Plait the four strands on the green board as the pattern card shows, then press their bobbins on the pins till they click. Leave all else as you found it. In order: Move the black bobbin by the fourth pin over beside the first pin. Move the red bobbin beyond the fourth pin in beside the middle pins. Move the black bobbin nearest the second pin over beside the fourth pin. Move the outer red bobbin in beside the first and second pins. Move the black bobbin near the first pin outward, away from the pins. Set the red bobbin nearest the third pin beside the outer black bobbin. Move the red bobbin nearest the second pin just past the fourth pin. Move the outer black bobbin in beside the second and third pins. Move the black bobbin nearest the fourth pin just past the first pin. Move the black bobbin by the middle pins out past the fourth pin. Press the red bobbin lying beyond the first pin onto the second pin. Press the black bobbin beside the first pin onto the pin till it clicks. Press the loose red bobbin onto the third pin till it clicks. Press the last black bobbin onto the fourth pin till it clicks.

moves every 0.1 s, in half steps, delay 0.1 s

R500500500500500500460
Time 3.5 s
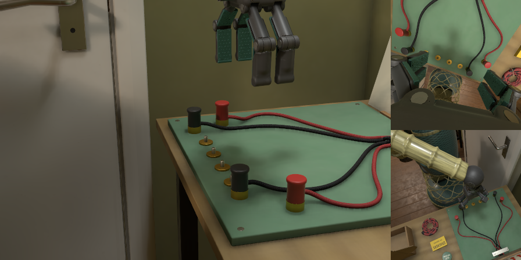C522 R520548420499600500531500405112e473440321

R498506492500500500460
R494514482500498500460
R487526466500496500460
R483538450500494500462
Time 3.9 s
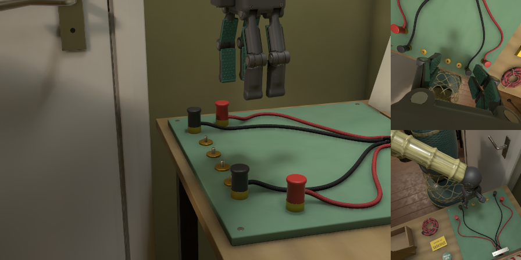C522 R520550417499600500532500405068e473440319

R481544440500494500500
R481544440500494500500e501504456
R483536450500494500500e501504464
R489526464e499502476
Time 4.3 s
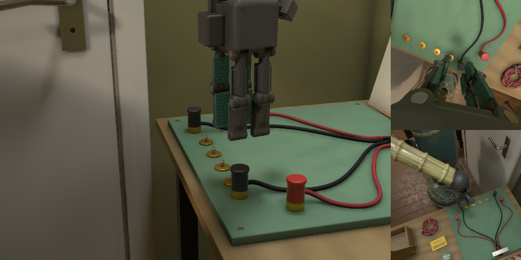C522 R515560404500600501536501407033e473440311

R494514480498498498500e500500488
Re500500496
hold
hold
R504520500500498500500
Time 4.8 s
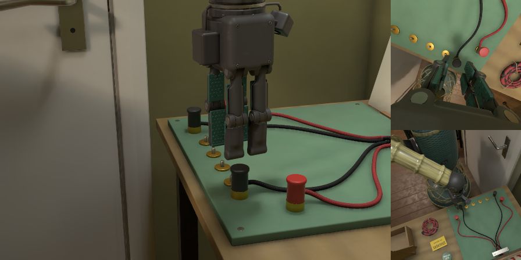C522 R514562401500600500537500407033e473440307

R506540500
R506548500500498502500
R502544500
R500530500
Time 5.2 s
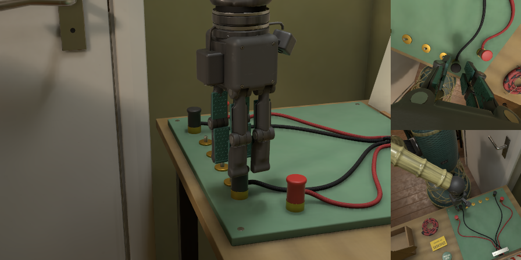C522 R515569401500600500539500408033e476442310

R498518502
hold
hold
R500498500500500498474
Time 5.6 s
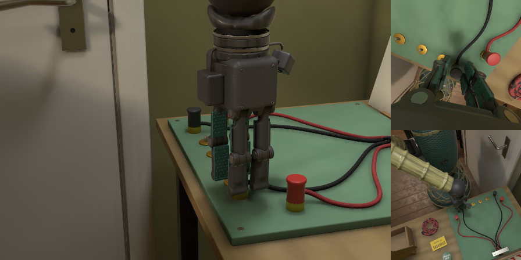C522 R515574401499600500539500408033e478443313

hold
R500500500500500500500
hold
hold
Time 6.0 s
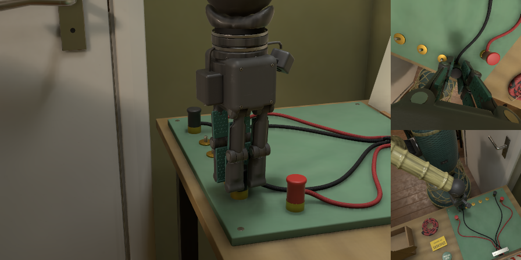C522 R515574401500600500539500408019e478443313

hold
R500488500
R500474502500502500500
R496468512500510500500
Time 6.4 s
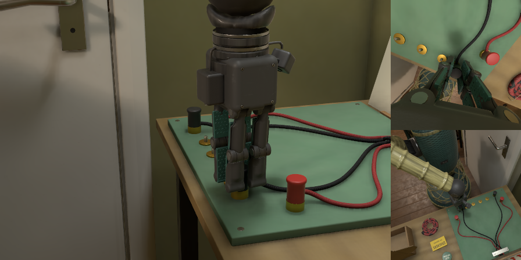C522 R515573401500600500539500408019e477442312

R489472528500518500500e484488520
R479482560500522500500e485488552
R470490587500522500500e484488584
R466496601500522500500e482492596
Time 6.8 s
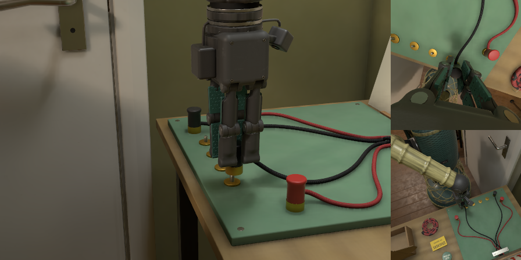C522 R513567407500600500528500404019e474440317

R464500603500524500500e480496596
R464504601502524500500e480502596
R466508597502522500500e480504590
R478520567502522500500e486506570
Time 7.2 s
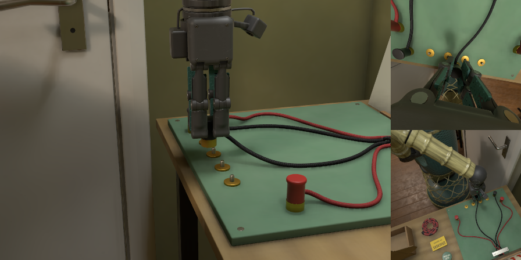C522 R505567429500600499510499401019e469439339

R489528534502520500500e491508548
R498526510502514500500e499506524
R500518502
R498512500
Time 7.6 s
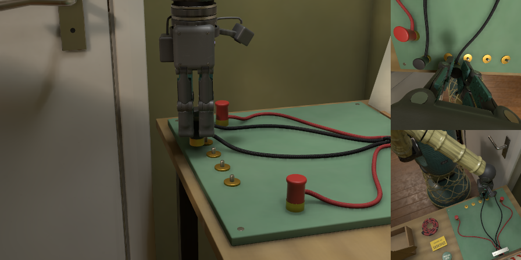C522 R502572439500600500496500400019e467440351

R500506498500500500515
hold
hold
hold
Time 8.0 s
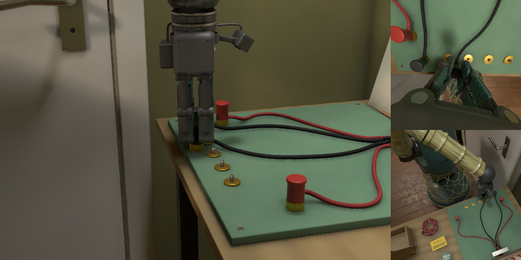C522 R502574439500600500496500400019e467440352

hold
hold
hold
hold
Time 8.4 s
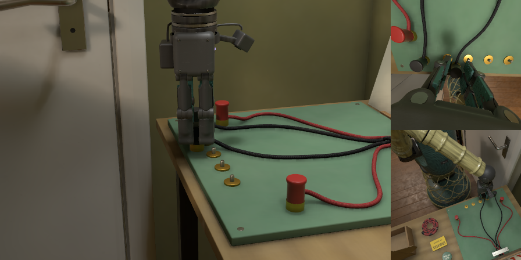C522 R502574439500600500496500400034e467440352

hold
hold
R498480500
R500462500500498500500
R502456498500492500500
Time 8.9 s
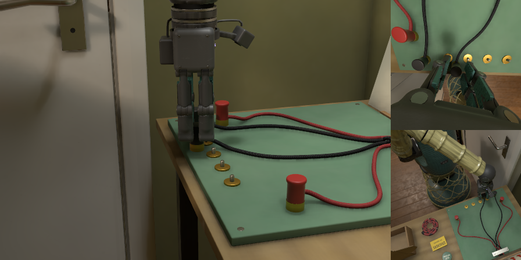C522 R502571439500600500496500400034e467440351

R506462488500484500500
R527474457500480500500
R548484423500480500500e532502419
R558492407500482500500e538508407
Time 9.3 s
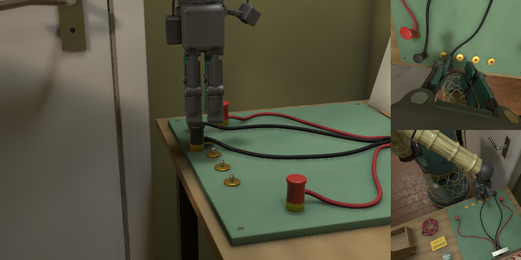C522 R506564433500600500508500400034e467438343

R558498407500482500500
R556500409498482500500
R558500409498480500500e526516415
R560502407498480500500e528520413
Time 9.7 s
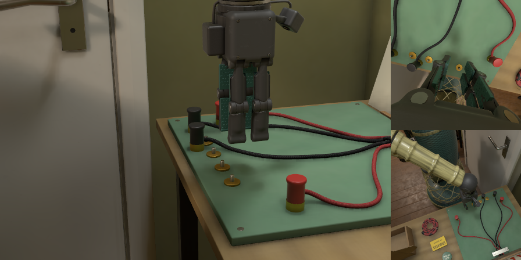C522 R519563412500600500522500402034e474440323

R556506409498482500500e524522417
R542506431498482500500
R529506453498482500500
R515502478
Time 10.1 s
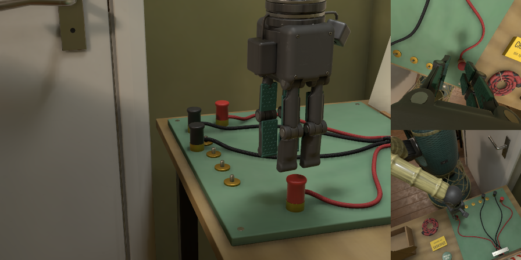C522 R530565395499600500536500407034e480445305

hold
hold
hold
R500518498500498500500
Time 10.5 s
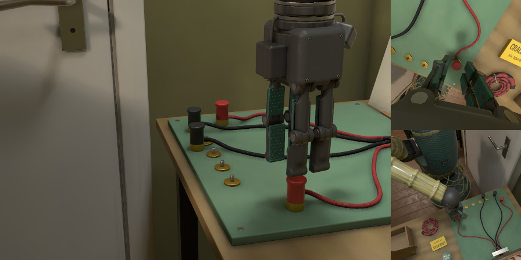C522 R531565393500600500538500408034e480446302

R500536496
R500540498
R500532500
R498520502e510506504
